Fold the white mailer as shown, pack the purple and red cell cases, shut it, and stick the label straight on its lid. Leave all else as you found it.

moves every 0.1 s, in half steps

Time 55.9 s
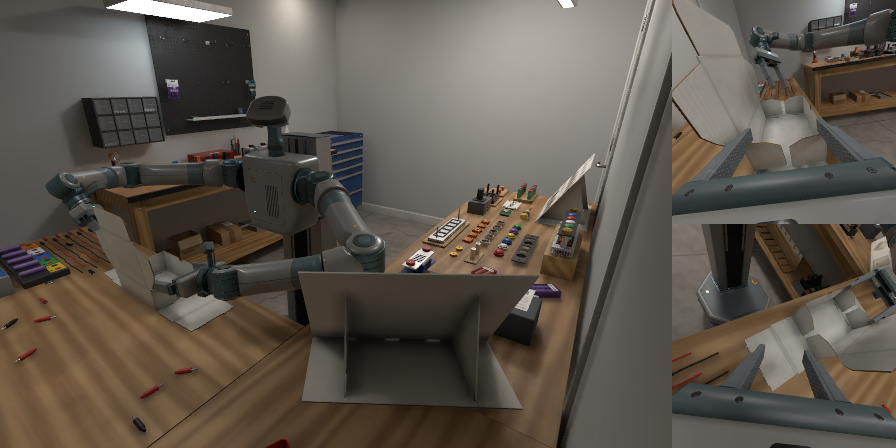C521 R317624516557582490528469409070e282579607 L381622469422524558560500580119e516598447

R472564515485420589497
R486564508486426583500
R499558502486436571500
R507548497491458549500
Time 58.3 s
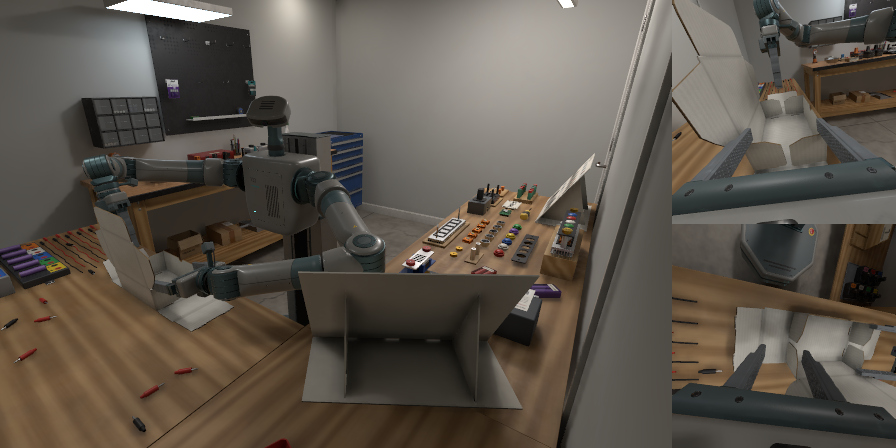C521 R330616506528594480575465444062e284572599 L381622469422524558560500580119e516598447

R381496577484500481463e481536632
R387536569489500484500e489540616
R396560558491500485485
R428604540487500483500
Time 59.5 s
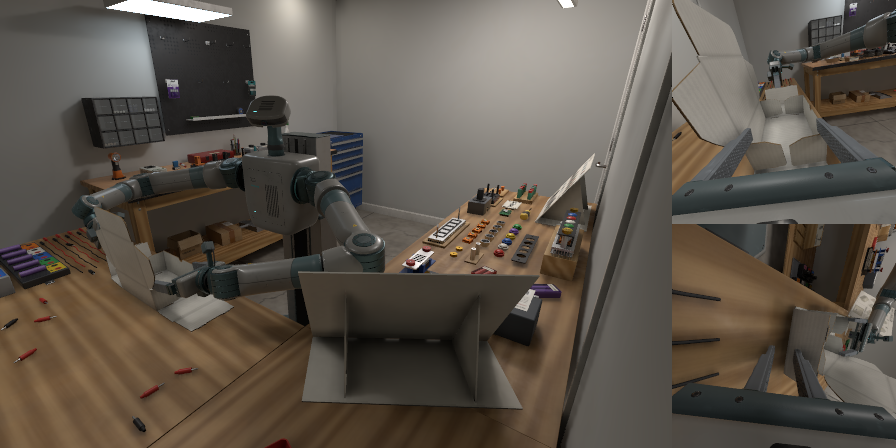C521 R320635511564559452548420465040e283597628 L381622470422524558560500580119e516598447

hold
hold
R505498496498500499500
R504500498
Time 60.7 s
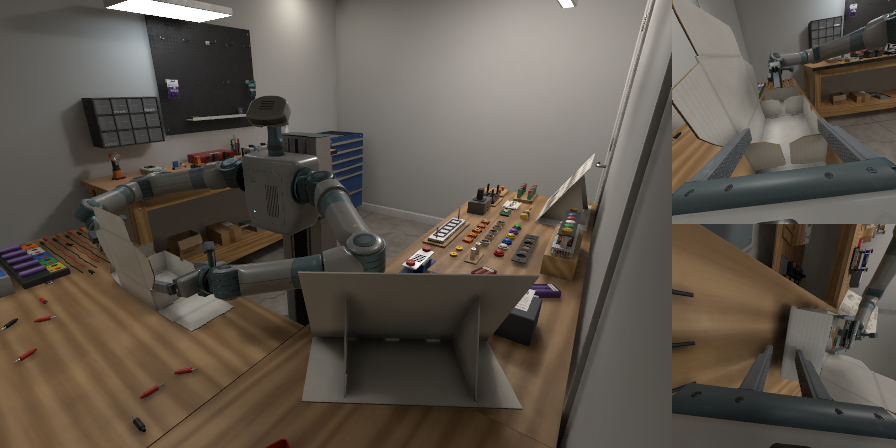C521 R323634508567554450543416468042e283599627 L381622470422524558560500580122e516598447

hold
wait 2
R511502493499500497500
R522500488498500496500
R528498482497500493500
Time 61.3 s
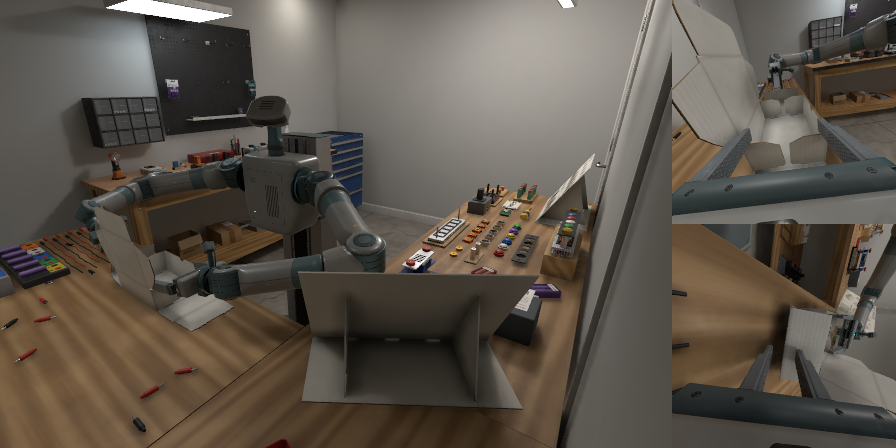C521 R325634507568552449542415469042e283600626 L381622470422524558560500580122e516598447

R532492480
R535480477502498501500
R540466473509498512503
R551454463523498531500
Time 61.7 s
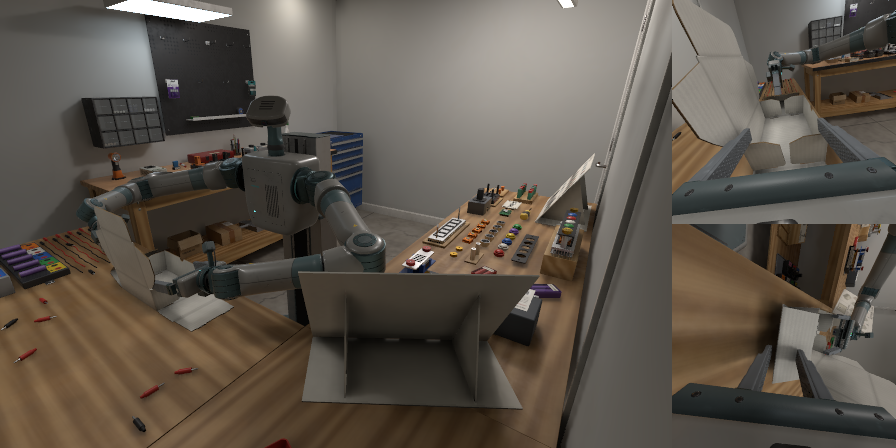C521 R330631504568554450543416468045e283599623 L381622470422524558560500580122e516598447

R560450457534498547500
R558458456536500548500e499394377
R553472460530502542500e506408388
R541490469521502530500
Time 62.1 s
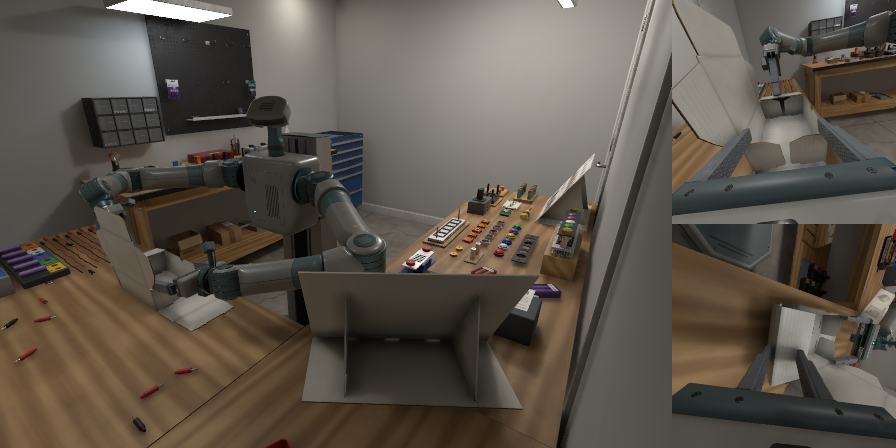C521 R338625498554574461560433456045e283585607 L381622470422524558560500580122e516598447

R531502477516500524489
R521514485521500530500
R515520488532500543485
R510530492546500562500
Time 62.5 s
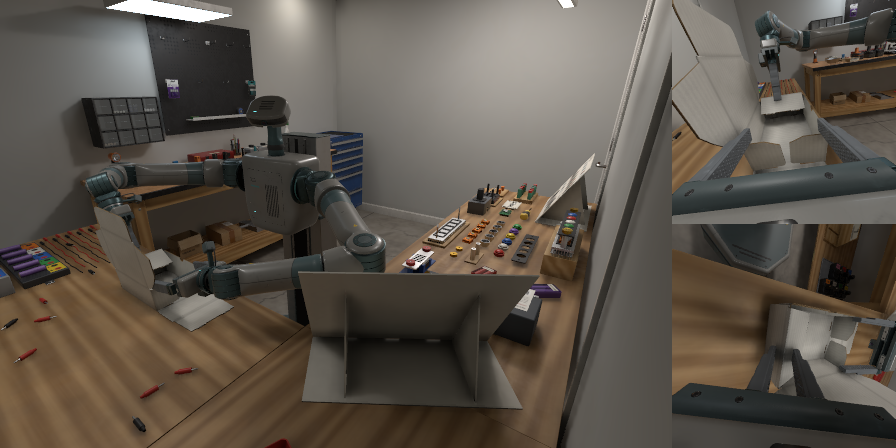C521 R342626495538588472571453447030e285577594 L381622470422524558560500580122e516598447

R505536496555500574497
R501546498551500569500
R501554498540500553500e564454378
R497548501523500531500
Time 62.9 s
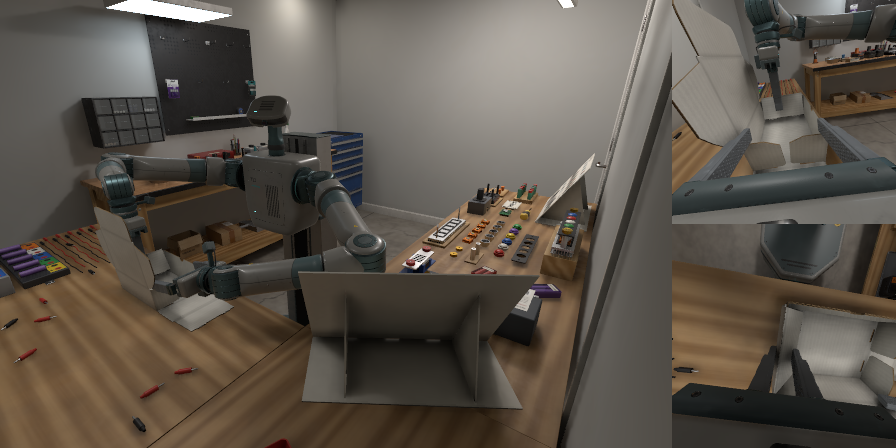C521 R342632495503600498580496440028e295564570 L381622470422523558560500580122e516598447

R494534501510500514490
R492522505502500504489
R495518504498500499490
R496516502498500499490
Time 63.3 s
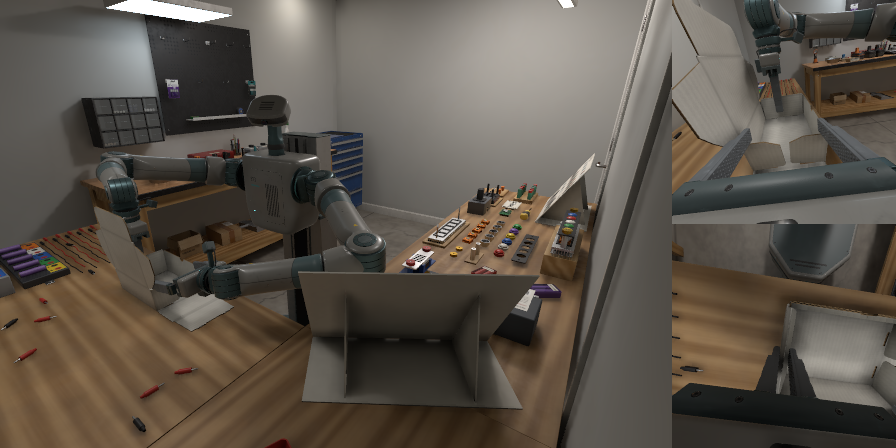C521 R341634496499600500580501440015e297563567 L381622470422524558560500580122e516598447

R497514501500500500492
hold
R501510498500500500494 L502524501
R501510498500500500494 L503500502
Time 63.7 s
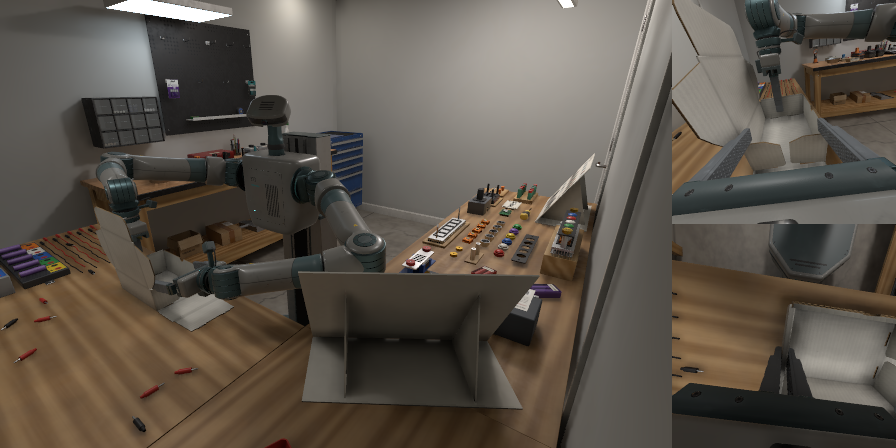C521 R341634496500600500580500440010e297564568 L381622470422524558560500580122e516598448

R502510497500500500495 L504476505
R502510497502500501495 L512458507
L517442515494504499484
L514440530468516502500e495440492
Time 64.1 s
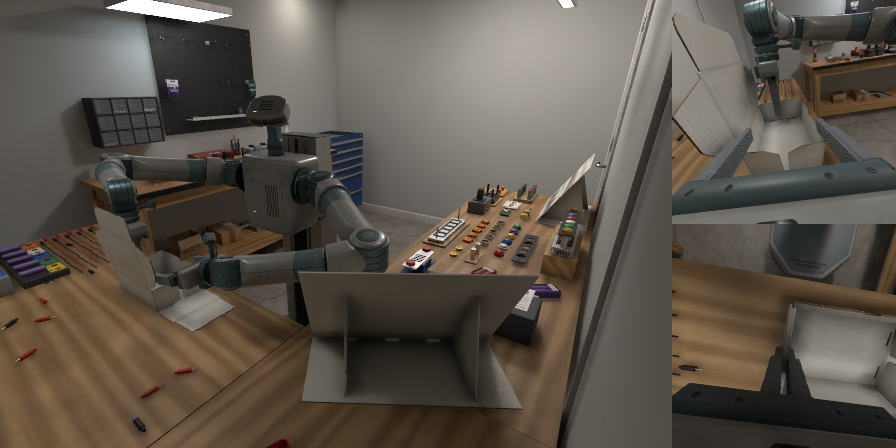C521 R341634495500600500581500441008e297563568 L383616471423526558560501580106e518594447

L502448546437530506466e473422486
Re500508496 L484460560408542508500e442402480
L469474568389550511477e421390479
L459486569380554510500
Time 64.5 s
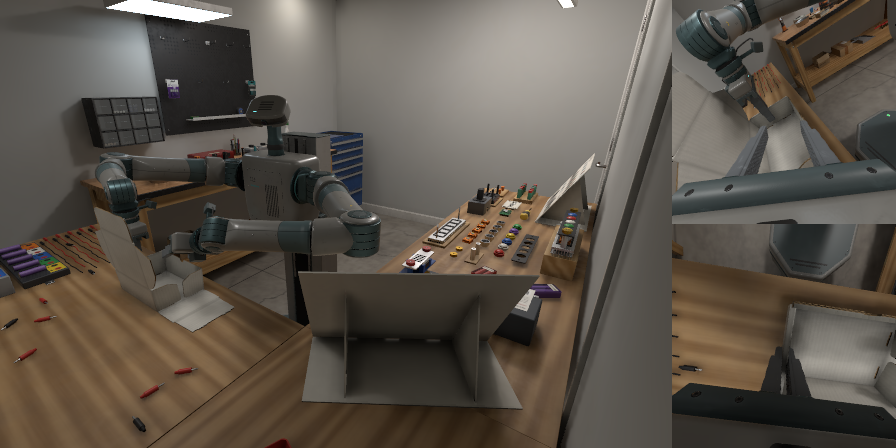C521 R341634495499600500581501441008e297564567 L381610480433550555574538555060e512580445

L454494566378556511477
L449500563375556512500
L446504561377556513477e372370512
L442506558377556513500e364366526
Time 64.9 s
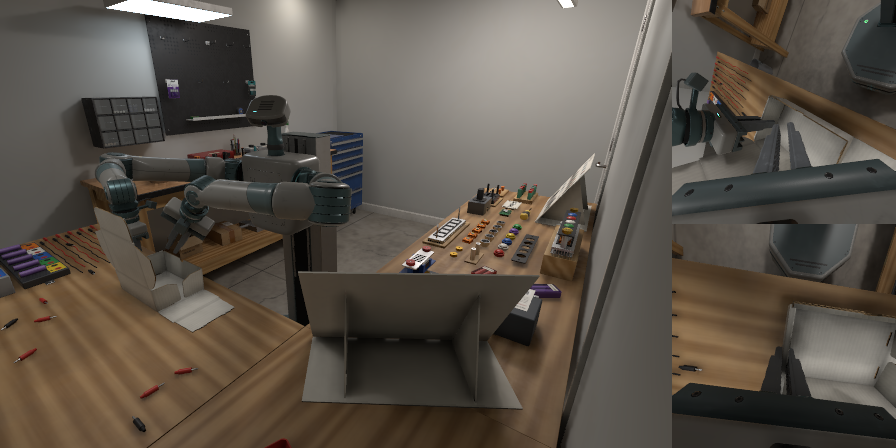C521 R341635495499600500581501441008e297564567 L373610490443576530579561495014e494561444

L442508556377556513486
L440510555375556512500
L438512551377558513500
L434514549377558513500
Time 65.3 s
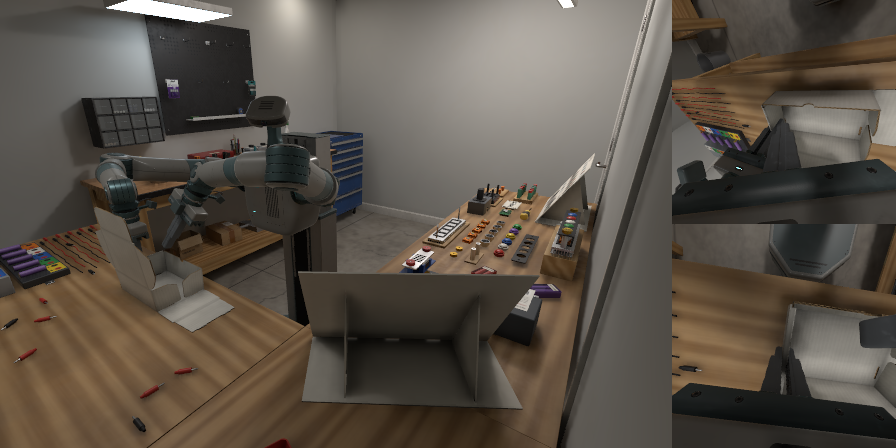C521 R341635495499600500580500441008e297564567 L363613499442581493564541435000e470541451

L432516545381556513500e321440579
R501508503 L435514540405544512500e342460576
L439514533433530510500e373484560
L451512522464516506500
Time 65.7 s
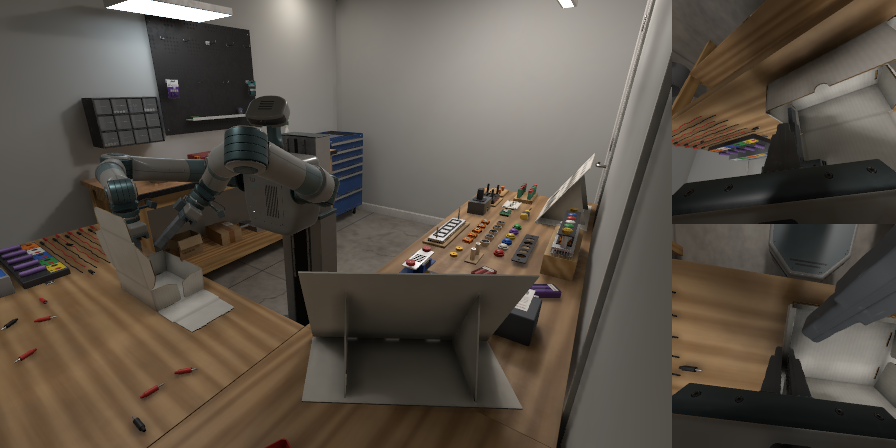C521 R341635495499600500580500441008e297564567 L353615505433568469544503411000e445533463

R501510503 L463514514
R501514503 L477520507
R501520503 L489528503
R501528503 L497536501
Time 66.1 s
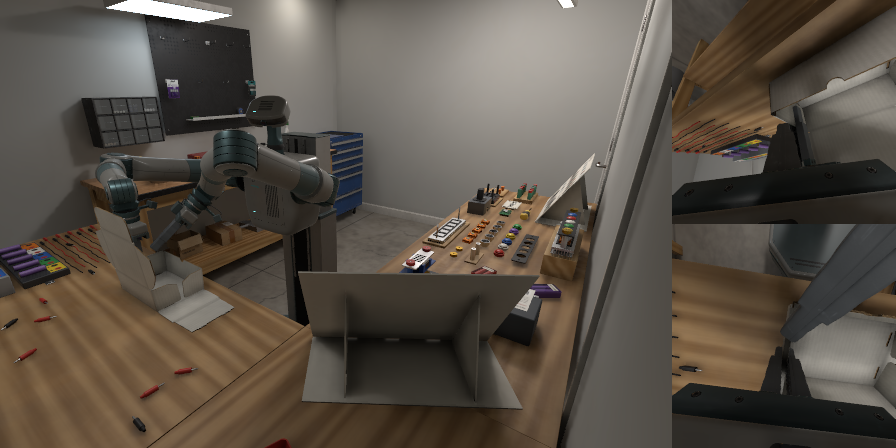C521 R341635495499600500580500441008e297564567 L349618506432566467543500410000e437535466

R501538503 L500540500
R501544503 L500538500
R501550503 L502544501
R501554503 L500546500
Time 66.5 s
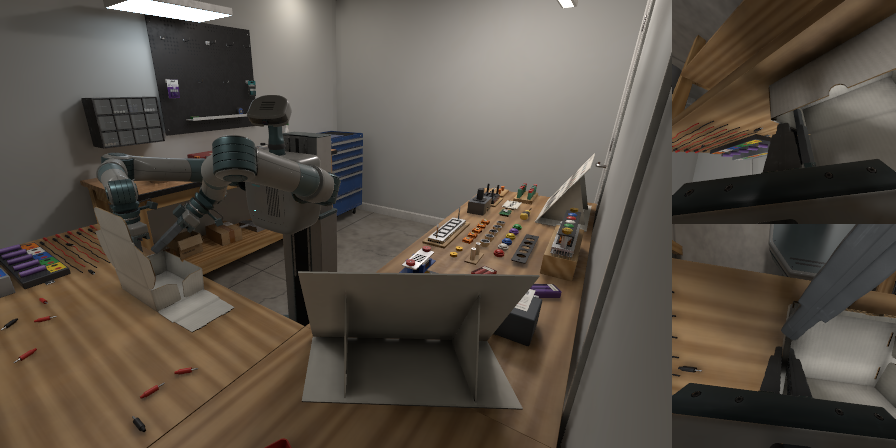C521 R341636495499600500580501441010e297565567 L349621506430563466543499410000e435539465

R501554503501500498495
R501550503501500498495
hold
hold
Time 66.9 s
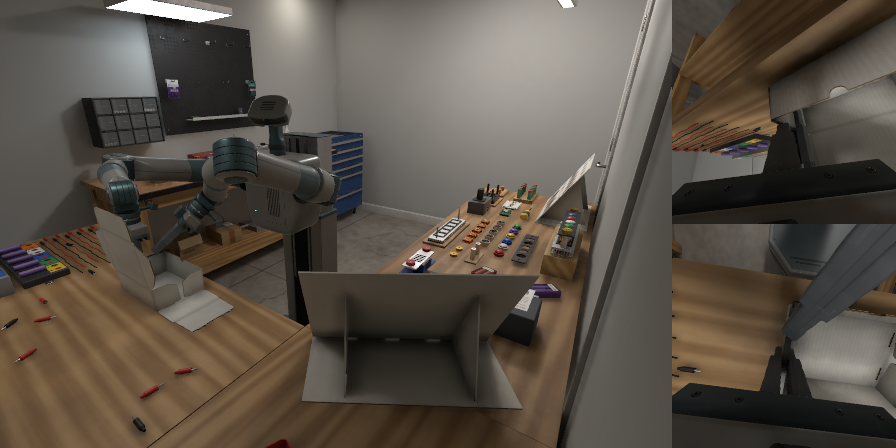C521 R341636495499600499580500441009e297565567 L349621506430562466543499410000e435540464

hold
hold
L500506500
L507476497e527460505
L530458486e557448495
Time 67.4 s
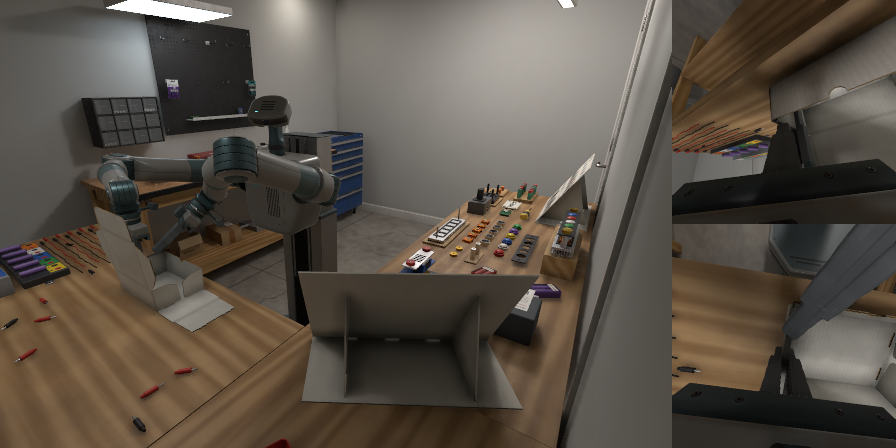C521 R341636495499600499580500441009e297565567 L350621506431564467543499410000e436539464

L560444469e590444483
L597446447502500497500e631454464
L617454422506498494500e667464455
L624468403514490485500e690466460
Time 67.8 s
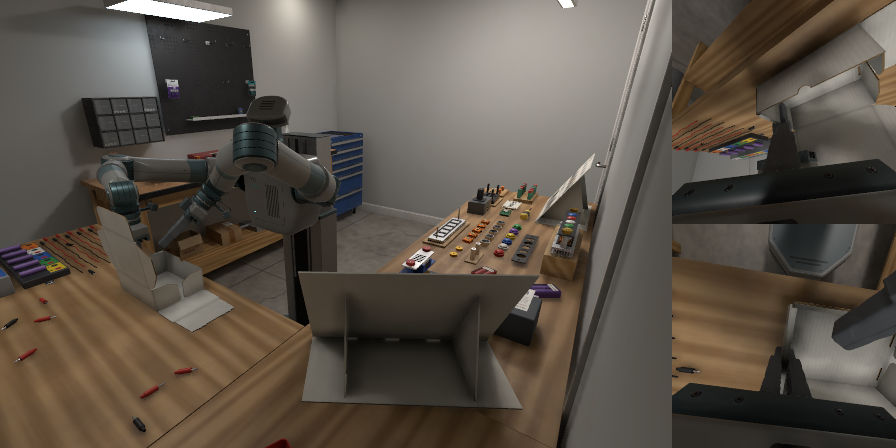C521 R341636495499600499580500441009e297565567 L361612499432566468543500410000e453531460

Re499518497 L624478391525482475514e693468474
L621490385531476465500
L616498381536474461514
L614510378537472459500
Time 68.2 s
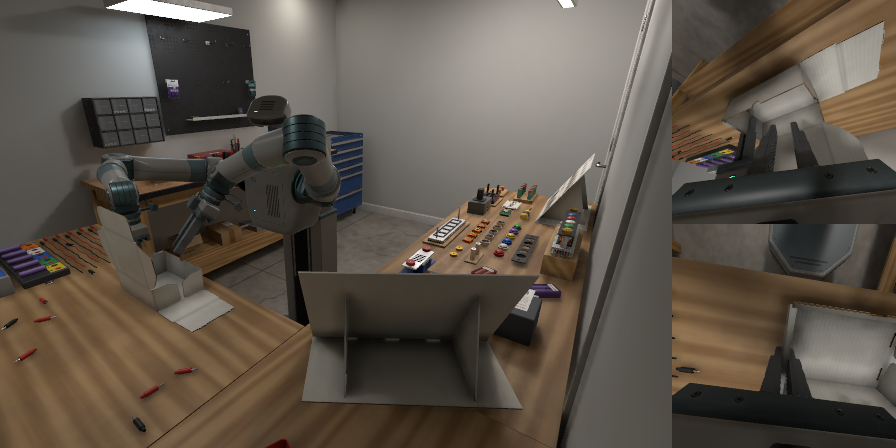C521 R341636495499600499580500441009e297565567 L381609481447580472553505415026e483527457

L609522377539472460512
L607536378539472460500e586538487
L603548380537474459512e562544484
L595566385537474459500e533550481
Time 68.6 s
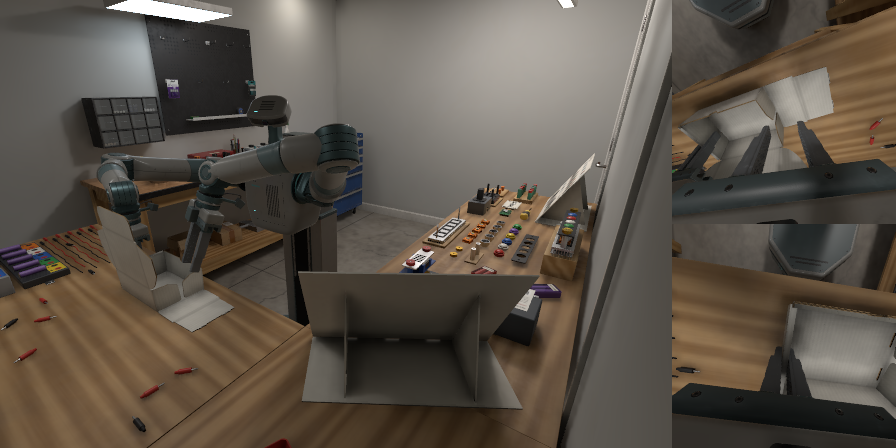C521 R341636495499600499580500441009e297565567 L398614462469594484566509426050e499533455

L588584392536474461512e510556476
L568600413532474463500
L550606439527478468504
L525598471519484477500
